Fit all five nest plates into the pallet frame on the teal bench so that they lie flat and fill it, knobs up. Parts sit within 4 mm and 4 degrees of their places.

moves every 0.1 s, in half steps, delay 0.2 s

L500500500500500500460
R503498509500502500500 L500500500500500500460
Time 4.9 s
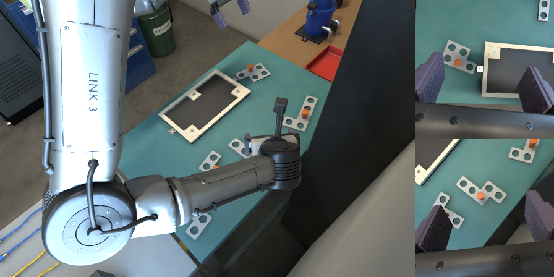C556 R521645341502567574600496500094e453578277 L507637455540578452423501437094e417602438

R505494520497506500500 L500500500500500500460
R509488541496512501500
R513480563491518503500
R518476583490524504500 L500500500500500500460
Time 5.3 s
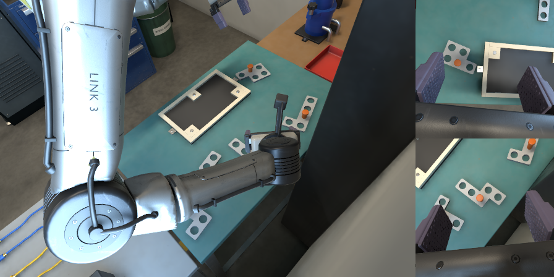C556 R522644344505568574600496498094e453579277 L507637455540578452423501437092e417602438

R522472595490528504500 L500500500500500500462
R523470600490530504500e478558596
R524468601489532505500
R523470602489532505500
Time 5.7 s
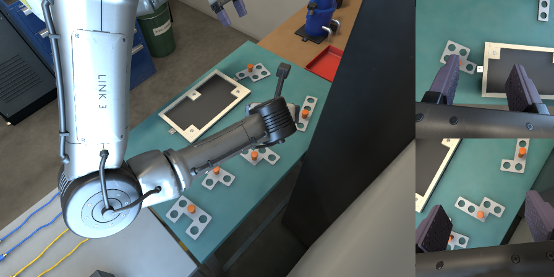C556 R525639361515573567598498481094e451585286 L507637455540578452423501437056e417602438

R521470601489530505500
R519472592490528507500
R518474583490526507500
R514480564493520504500
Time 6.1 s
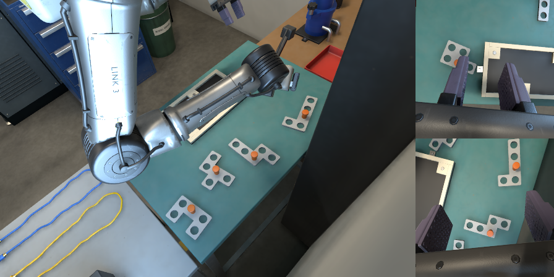C556 R529633382526578557592499460094e447597311 L507637455540578452423501437040e417602438

R510486543496514504500
R504494521e505504526
L500500500
R500500500
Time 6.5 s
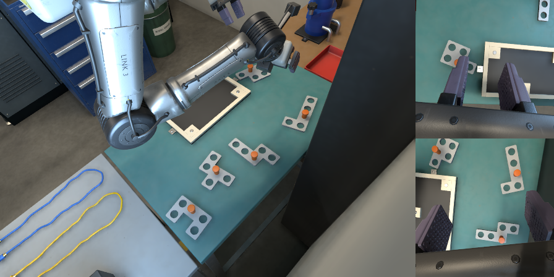C556 R532629394530582549586500448094e447601331 L507637455540578452423501437040e417602438

hold
hold
B500500497
B498500490
B496500479
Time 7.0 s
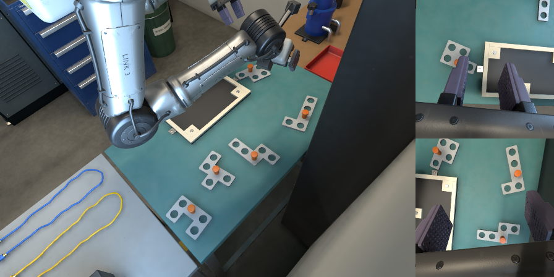C556 R532629394529582549586500448094e447601332 L507637455540578452423501437040e417602438

B494500468
B492500457
B490499448
B489499439
